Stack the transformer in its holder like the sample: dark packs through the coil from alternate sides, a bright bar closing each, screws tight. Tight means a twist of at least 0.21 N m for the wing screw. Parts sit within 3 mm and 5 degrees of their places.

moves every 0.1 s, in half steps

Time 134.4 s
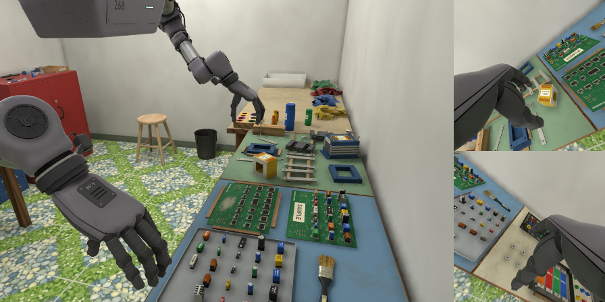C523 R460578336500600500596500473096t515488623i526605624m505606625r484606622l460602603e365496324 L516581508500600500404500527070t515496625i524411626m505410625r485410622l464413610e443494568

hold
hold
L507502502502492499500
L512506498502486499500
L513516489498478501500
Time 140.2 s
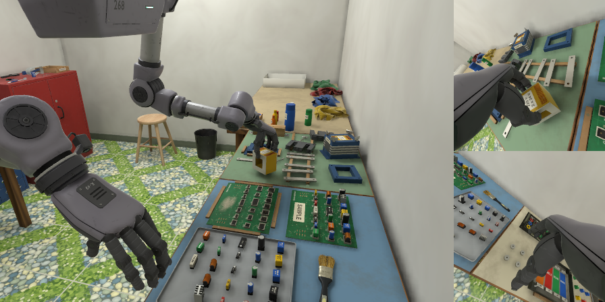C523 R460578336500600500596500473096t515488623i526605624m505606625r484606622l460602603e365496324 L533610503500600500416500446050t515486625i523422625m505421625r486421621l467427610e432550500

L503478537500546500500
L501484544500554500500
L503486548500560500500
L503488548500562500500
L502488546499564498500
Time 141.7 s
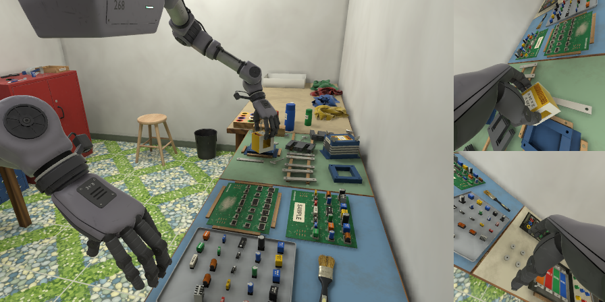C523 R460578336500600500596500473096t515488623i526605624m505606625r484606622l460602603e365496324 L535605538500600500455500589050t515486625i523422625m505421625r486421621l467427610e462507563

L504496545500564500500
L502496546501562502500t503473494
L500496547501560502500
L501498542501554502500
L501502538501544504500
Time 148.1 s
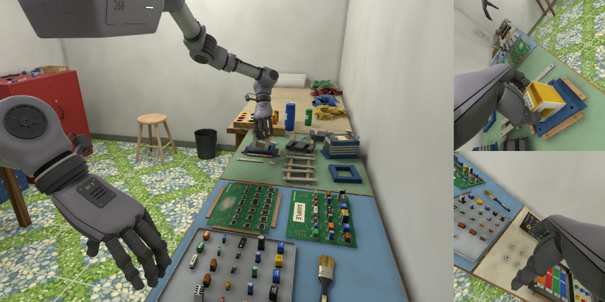C523 R460578336500600500596500473096t515488623i526605624m505606625r484606622l460602603e365496324 L536612554518598495531500595050t516486624i523421625m505421625r487423621l467427610e477522550

hold
hold
hold
L499494503499500496500
L498494505497500491500
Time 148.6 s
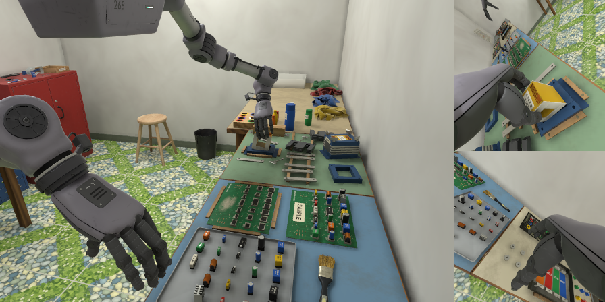C523 R460578336500600500596500473096t515488623i526605624m505606625r484606622l460602603e365496324 L537611554520598494531499595050t516486624i523421625m505421625r487423621l467427610e476521551

L498494505497500486500
L497494503497500486500
L499494503498500488500
L499496503499500492500
hold
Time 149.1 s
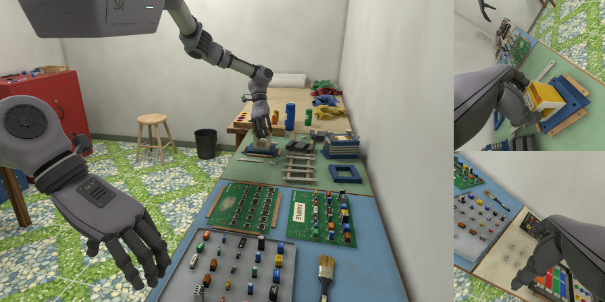C523 R460578336500600500596500473096t515488623i526605624m505606625r484606622l460602603e365496324 L536611554530595492530498595050t516486624i523421625m505421625r487423621l467427610e472518554

hold
hold
L503496501499500496500
L502498499498502494500
L500502500
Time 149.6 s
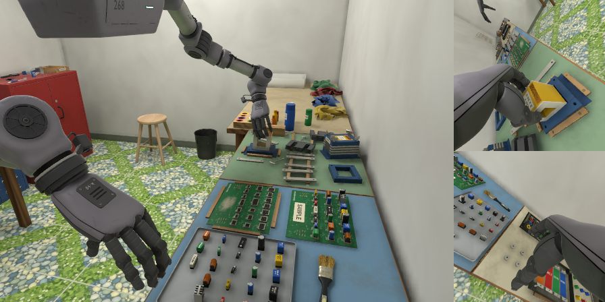C523 R460578336500600500596500473096t515488623i526605624m505606625r484606622l460602603e365496324 L536611554532594491531498595050t516486624i523421625m505421625r487423621l467427610e472518554

L500504500499500498500
hold
L501498502
hold
hold
L498500501501500496500
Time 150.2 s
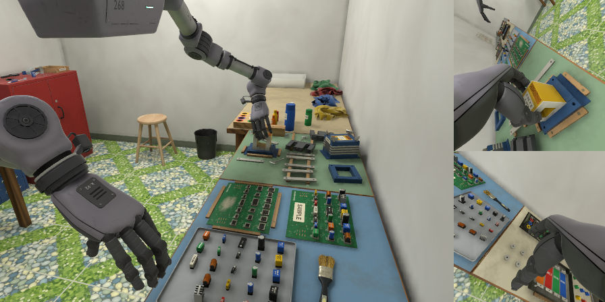C523 R460578336500600500596500473096t515488623i526605624m505606625r484606622l460602603e365496324 L536612554532594491531498595050t516486624i523421625m505421625r487423621l467427610e472519554

L496502501499500492500t501474495m500510498r499501501
L493504505497500491500
L495506504497500491500
L497506503
L498506501t500474495r499502500
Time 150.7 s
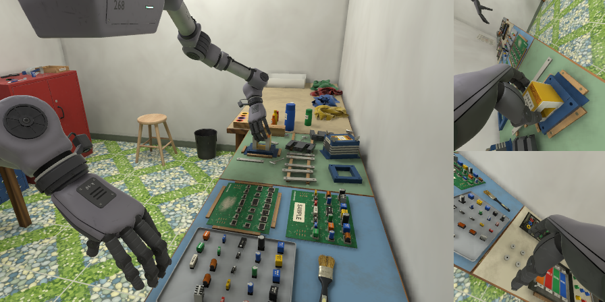C523 R460578336500600500596500473096t515488623i526605624m505606625r484606622l460602603e365496324 L535615555538592489531498595050t516486624i523421625m505421626r487423622l467427610e471520554

hold
L501498502501500497500
L501496502
L501496502500500500500
hold
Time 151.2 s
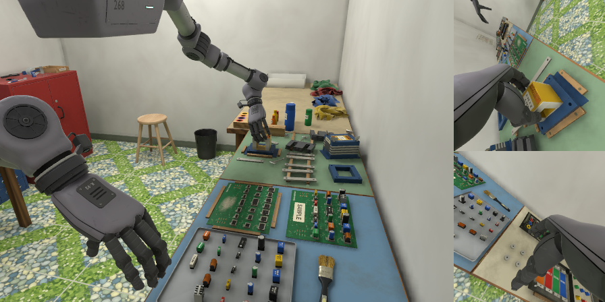C523 R460578336500600500596500473096t515488623i526605624m505606625r484606622l460602603e365496324 L535615555539591489531498595050t515486624i523421625m505421626r487424622l467427610e471520554

hold
L503500501t501480496i499512498m500507498r500502500
Lt500493500i500504500m500502500r500501500
Lt500501500i500499500m500499500r500499500
Ll500499500
Li500499500m500499500r500498500l500498500
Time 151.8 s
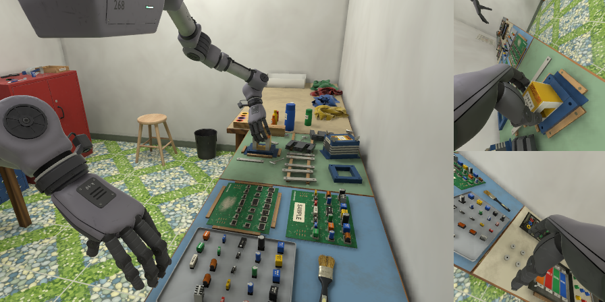C523 R460578336500600500596500473096t515488623i526605624m505606625r484606622l460602603e365496324 L535615555539591489531498595054t516488624i524419625m505420626r487423622l467427610e471520553

L500500500t500501500i500499500m500499500r500498500
Lt500503500i500497500m500497500r500496500l499496500
Lt499507500i501494500m500494500r499492500l498492500
Lt499508500i501491500m500491500r499490500l498489500
Lt500505500i501494500m500494500r499492500l498491500
Lt500502500i500498500
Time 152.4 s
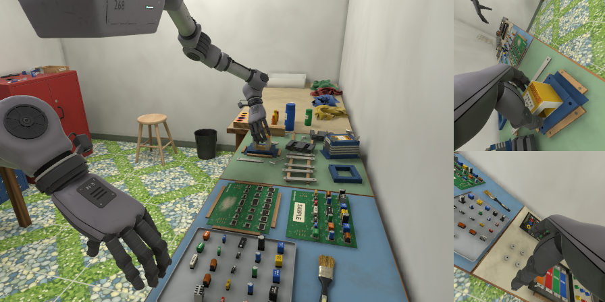C523 R460578336500600500596500473096t515488623i526605624m505606625r484606622l460602603e365496324 L535615555539591489531498595070t515496625i524411626m505411626r486412622l464415610e471520553

hold
Ll500498500
L500490500
L500482500l500498499
L501480502
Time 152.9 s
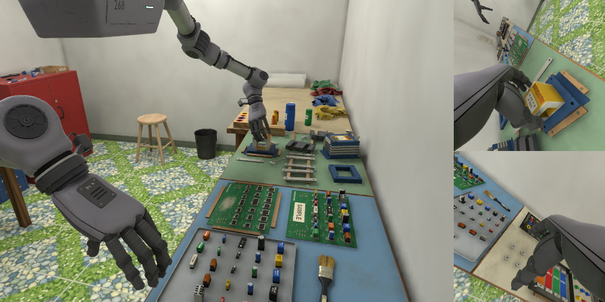C523 R460578336500600500596500473096t515488623i526605624m505606625r484606622l460602603e365496324 L535613555539591490531498595070t515496625i524411626m505411626r485411622l464413610e470518555

L500486500
L499492498
hold
hold
hold
L492494503
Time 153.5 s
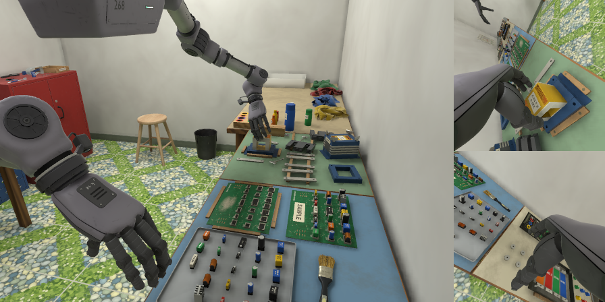C523 R460578336500600500596500473096t515488623i526605624m505606625r484606622l460602603e365496324 L535611555539591489531498595070t515496625i524411626m505411626r485411622l464414610e469516557

L482488504
L481488505
L485490501
L493494498
hold
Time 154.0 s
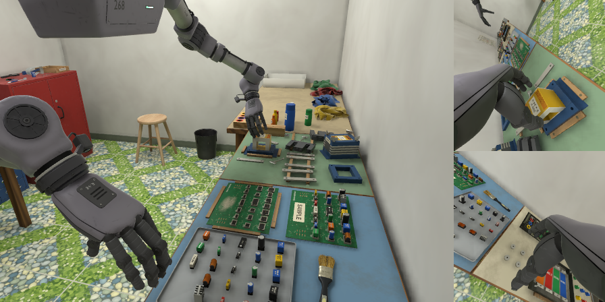C523 R460578336500600500596500473096t515488623i526605624m505606625r484606622l460602603e365496324 L532609555539591489531498595070t515496625i524411626m505411626r485411622l464414610e467511560

hold
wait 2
Lt500501500i500498500m500505498r500501500
Lt500506500i501492500m500520490r501516496l500502500
Lt500512499i501489500m500540470r503541479l506530497
Lt500514499i501490500m500538456r503546455l510548476
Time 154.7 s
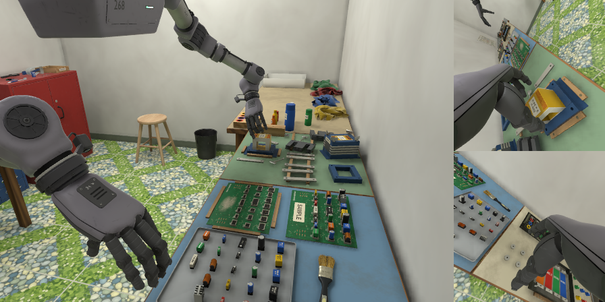C523 R460578336500600500596500473096t515488623i526605624m505606625r484606622l460602603e365496324 L532609555539591489531498595067t515504624i525401626m505443606r488441610l468433611e467511560

Lt500510499i501492499m500523461r502530452l508541453
Lt500505499r500510470l503517456
Lm500501492l500501475
Lr500500495
Ll500499496
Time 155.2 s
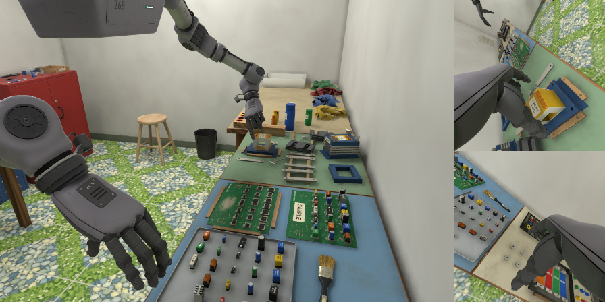C523 R460578336500600500596500473096t515488623i526605624m505606625r484606622l460602603e365496324 L532609555539591489531498595071t515512623i526396625m505456575r489460568l473464562e467511560

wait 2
Lr500500499
hold
Lt500494501i499504501
L506492493501494502500t500490501i499507501
L513484484502488506500t500488501i499510501
L523482477502480512500t500489501i499510500
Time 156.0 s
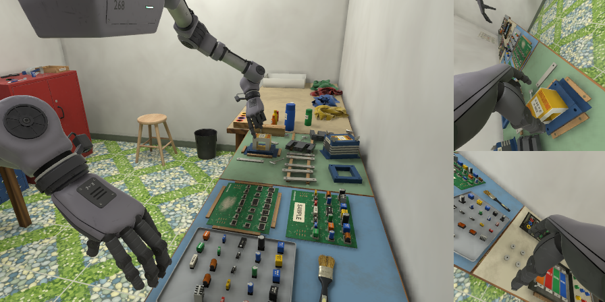C523 R460578336500600500596500473096t515488623i526605624m505606625r484606622l460602603e365496324 L533607554538592492527498596058t515502624i525403626m505456575r489460566l473462560e466509561

L530484470502474516500t500489500i499510499
L532486465501472515500t500489500i499510500
L531490467501472515500t500488500i499510500
L525492474500478511500t500489500i499511500
L519494482498486507500t500501500i500503500
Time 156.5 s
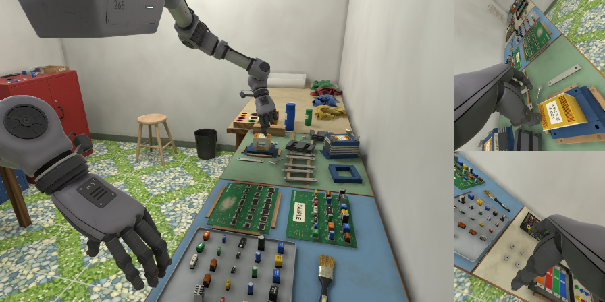C523 R460578336500600500596500473096t515488623i526605624m505606625r484606622l460602603e365496324 L540604546526597501503498600033t515486625i524420626m505456575r489460566l473462560e467509561

L508498493t500495499i499506499m500500499r500500499l500500499
Lt500503500i500501500r500500501
L500500500500500500500t500498500i500505500r500500501
L500500500t500497500
Lt500490499i499509499m500500499r500500499
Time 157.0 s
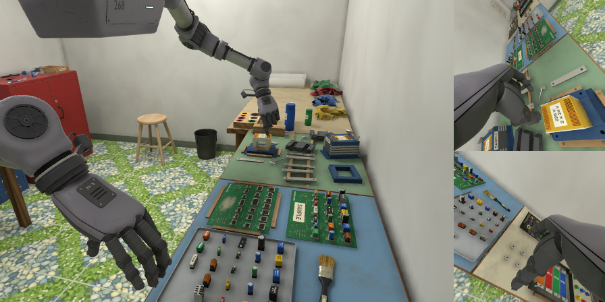C523 R460578336500600500596500473096t515488623i526605624m505606625r484606622l460602603e365496324 L541604545524597501500499600028t515484624i523425626m505456574r489460567l473462559e467510561

Lt500499500i500501500m500500501r500500499l500500501 B501502502
Lt500500501m500500501 B509507511
Lt500502501 B520516525
B532525540
B539532550
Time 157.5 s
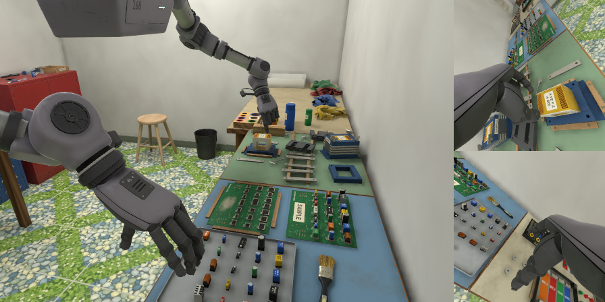C523 R476578342500600500598500480096t515488623i526605624m505606625r484606622l460602603e382496324 L542604556524597503493499600025t515481625i523427625m505456574r489460566l473462560e468510567

B542534553
B542534553
B537530547
B527522535
B516512521
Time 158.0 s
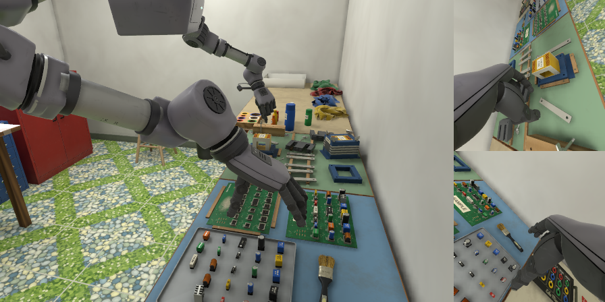C523 R516578364500600500600500498096t515488623i526605624m505606625r484606622l460602603e427496328 L543603587523597507476499597025t515481625i523427625m505456574r489460566l473462560e467510583

hold
hold
hold
hold
hold
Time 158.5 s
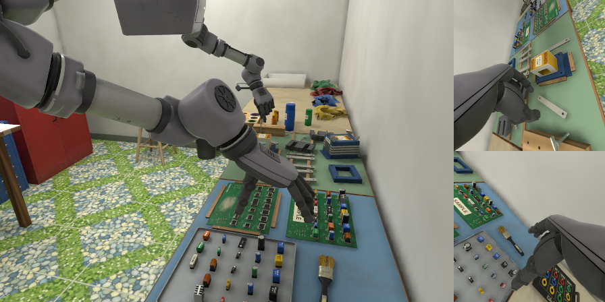C523 R518578365500600500600500499096t515488623i526605624m505606625r484606622l460602603e429496329 L542604588523597507474499597025t515481625i523426625m505456574r489460566l473462560e466510584

hold
L510498492499494503500
L520496486498488505500
L533502479495482510500
L542508474494476513500
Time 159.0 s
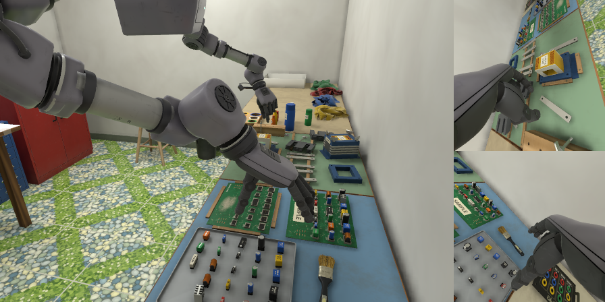C523 R518578365500600500600500499096t515488623i526605624m505606625r484606622l460602603e429496329 L546604585518598507467499594025t515481625i523426625m505456574r489460566l473462560e468514582

L553512464493468515500
L560514461490462521500
L567518456487456522500
L571522455484452521500
L571526455483450519500
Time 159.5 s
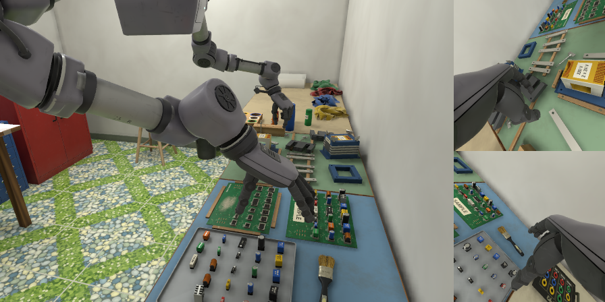C523 R518578365500600500600500499096t515488623i526605624m505606625r484606622l460602603e429496329 L562608574498600499435500576025t515481625i523426625m505456574r489460566l473462560e479530569

L567526456482452520500
L564528460480456516500
L557526464483462511500
L547528472486468509500
L537530478490476508500
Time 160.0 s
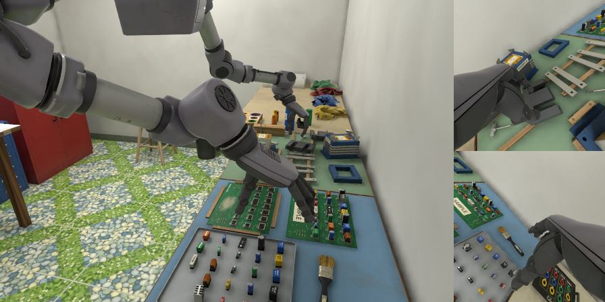C523 R518578365500600500600500499096t515488623i526605624m505606625r484606622l460602603e429496329 L577616563488597479411499546025t515481625i523426625m505456574r489460566l473462560e495538555

L526526484495484504500
L514522491498492501500
L505514496500496500500
hold
hold
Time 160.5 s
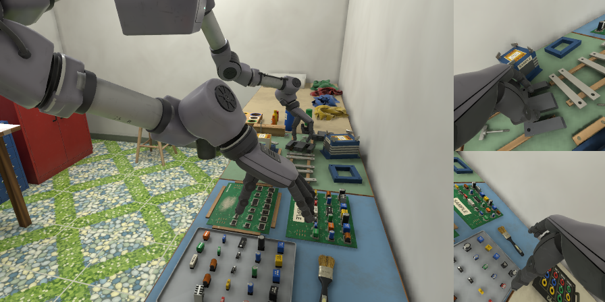C523 R518578365500600500600500499096t515488623i526605624m505606625r484606622l460602603e429496329 L581620560488596475408498538025t515481625i523426625m505456574r489460566l473462560e501539551

hold
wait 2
L497500499
L497500497
hold
hold
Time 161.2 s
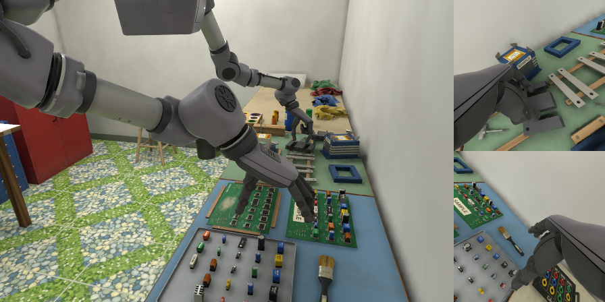C523 R518578365500600500600500499096t515488623i526605624m505606625r484606622l460602603e429496329 L581620560488596475408498538025t515481625i523426625m505456574r489460566l473462560e500539551

hold
L504514499
L504528499
L504530499
L501524502
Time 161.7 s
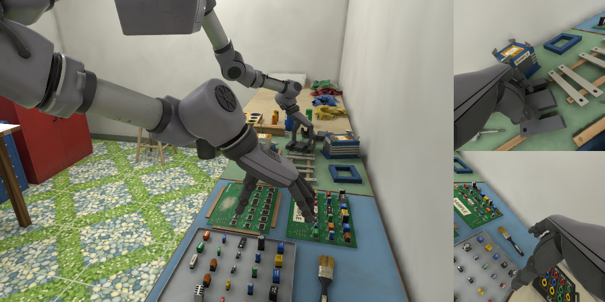C523 R518578365500600500600500499096t515488623i526605624m505606625r484606622l460602603e429496329 L581625559488596475408498538025t515481625i523426625m505456574r489460566l473462560e505539549

L501514502
L500504500
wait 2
Lt500496499i500501500
Lt500493499i500505500
Lt500494500
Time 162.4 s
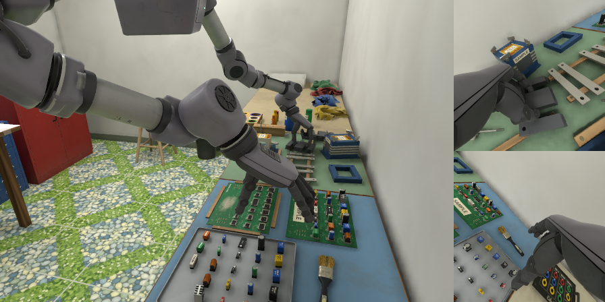C523 R518578365500600500600500499096t515488623i526605624m505606625r484606622l460602603e429496329 L581627559488596475408498538023t515480624i523427625m505456574r489460566l473462560e507538548

Lt500501500i499505500
Lt501497499i500503499m500500499l500500499
Lt501492498i500507498m500500497r500500497l500500497
Lt501490498
Li500507499m500500497r500500497
Lt501491499m500500497r500500497l500500498
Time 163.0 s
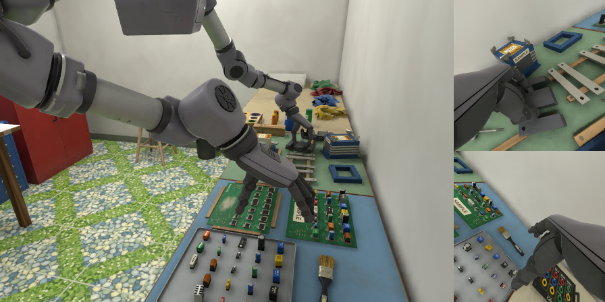C523 R518578365500600500600500499096t515488623i526605624m505606625r484606622l460602603e429496329 L581627559488596475408498538020t515478624i523430625m505456571r489460563l473462557e507538548

L500496500m500500497l500500498
L500494500i499508498m500500497r500500497l500500498
L500494500m500500497r500499497l500500498
hold
Lm500500497r500499498l500499498
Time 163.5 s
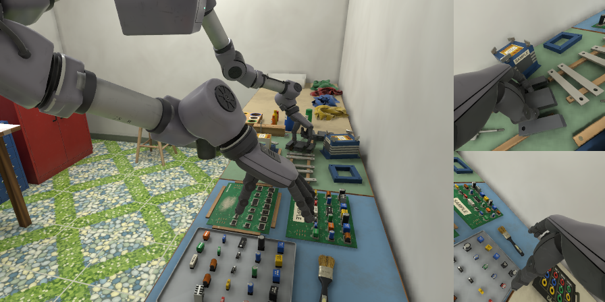C523 R518578365500600500600500499096t515488623i526605624m505606625r484606622l460602603e429496329 L581626559488596475408498538019t514477624i523430625m505456567r488459559l473462554e505538548

hold
L503496501t502489498i499510498m500500497r500499498l500499498
L501484502t503482495i499517495m500499499r500499499l500499499
L499470503t503477493i498521493m500499499l500499499
L484456508500498500500i498522493l500499499
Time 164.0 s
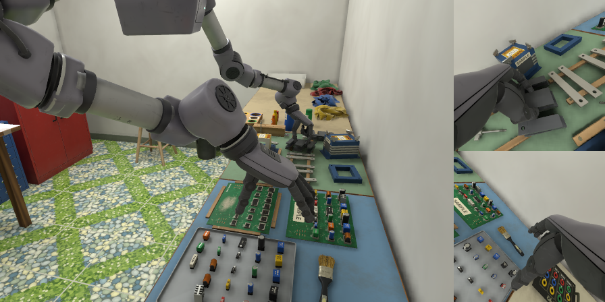C523 R518578365500600500600500499096t515488623i526605624m505606625r484606622l460602603e429496329 L581623560488596476408498538018t514476624i523430625m505455564r488458556l472461552e502539550

L469442514498494501500t504477494i498523493m500500499r500499499
L448434521498490501500
L435428526500486500500
L427430527500484500500
L423434528500484500500
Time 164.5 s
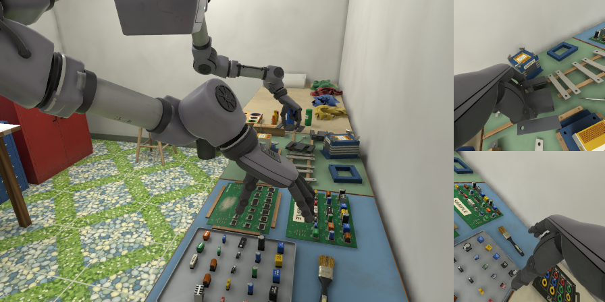C523 R518578365500600500600500499096t515488623i526605624m505606625r484606622l460602603e429496329 L567605566490596475404497528018t513476624i523430626m505455563r488457556l472460551e474533567

L419448530498482501500
L415466531498482501500
L420506527498484501500
L432546525500486500500
L457578516500490500500t506477493i498523492
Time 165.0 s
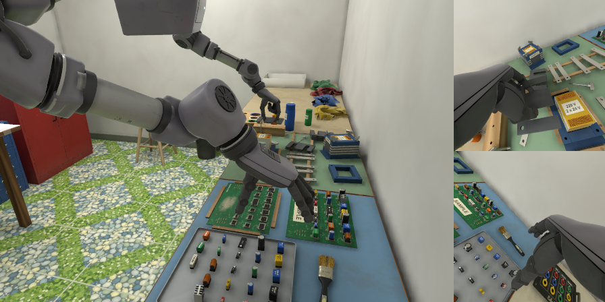C523 R518579366500600500600500499096t515488623i526605624m505606625r484606622l460602603e429496329 L546603574494596474401497513018t513476624i523430626m505455563r488457556l472460551e457511582

L476592509
L489588504500498500500
L494572500
L496548495
L498524488
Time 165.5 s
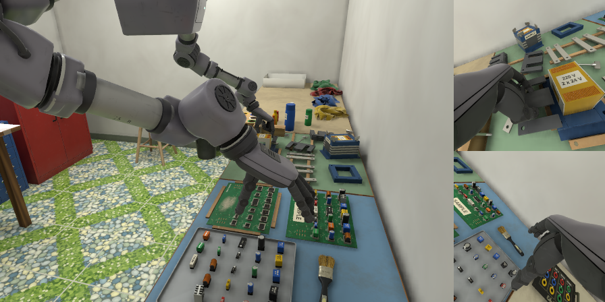C523 R518578365500600500600500499096t515488623i526605624m505606625r484606622l460602603e429496329 L542623574495596473401497510018t514476624i523430626m505455563r488457556l472460551e459529569

L497510492
L499502498500500500500
hold
hold
L498498494499498498500
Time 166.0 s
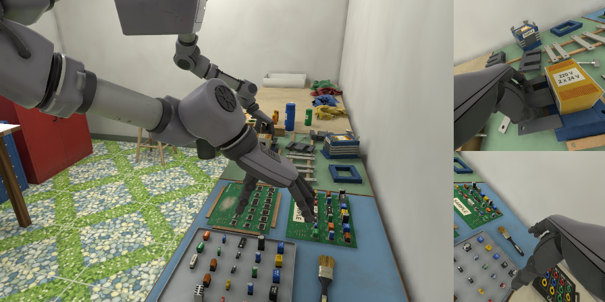C523 R518578365500600500600500499096t515488623i526605624m505606625r484606622l460602603e429496329 L542625573495596473401497510018t514476624i523430626m505455563r488457556l472460551e459530567

L495496485
L491498476499498498500
L491500469
L491500469
L492498473
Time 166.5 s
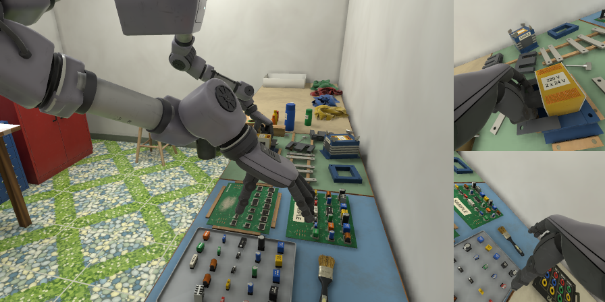C523 R518578366500600500600500499096t515488623i526605624m505606625r484606622l460602603e429496329 L540625567497596474400499509018t511475624i523430626m505455563r488457556l472460551e454531565

L494500479t510478494
hold
hold
hold
L499504498t504482496i498518495
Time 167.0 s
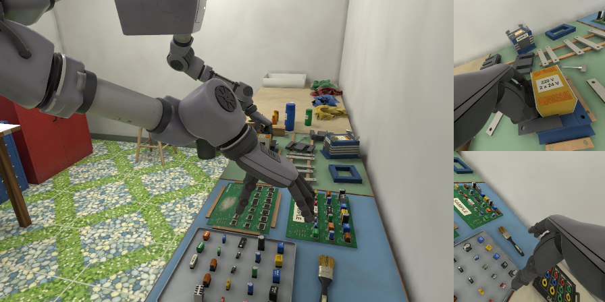C523 R518578366500600500600500499096t515488623i526605624m505606625r484606622l460602603e429496329 L539624565496596473400498509018t515476624i523430626m505455563r488457556l472460551e453531564

L499504498500498500500t501494499i499506499
Lt500501500i500499500
hold
Lt500501500
Lt500502500i500500499
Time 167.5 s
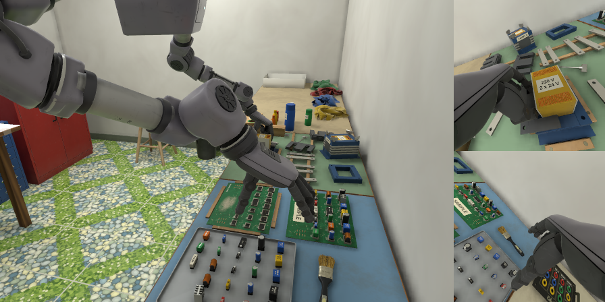C523 R518578365500600500600500499096t515488623i526605624m505606625r484606622l460602603e429496329 L539624565496596473400498508020t515477624i523428626m505455563r488457556l472460551e453531564

Lt500504500i500498500
Lt500507500i500496500m500501503r500501503l500501502
Lt500508500m500501507r500502506l500501504
Lt500507501i500499500m500502507r500503507l500501504
L497500499t500506501m500500506r500502506l500501505
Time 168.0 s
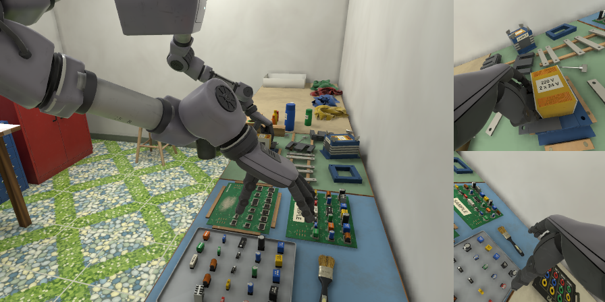C523 R518578365500600500600500499096t515488623i526605624m505606625r484606622l460602603e429496329 L539625565496596473400498508026t515482624i523424626m505457569r489459561l473461555e453531564

L499492503502502499500m500500505r500501505l500501504
L500484511508502497500l500501504
L506484528518502496500t500501500
L511490541526504495500t500497500
L514494544528506494500
